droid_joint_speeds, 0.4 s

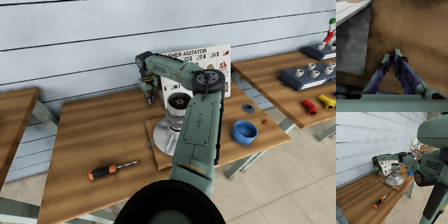R joints 23 97 -103 71 101 -79 12, 841 126 27, 0 0 -100, -57 82 0, 10. Torso joints 601. Base. Head 2 49. Camera 234 2 607, 66 2 -75, 3 -100 0

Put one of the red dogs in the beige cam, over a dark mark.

[0.00, 0.01, 0.01, 0.00, 0.00, -0.01, 0.00, 0.94, 0.000, 0.000, 0.000, 0.000, 0.00, 0.00]
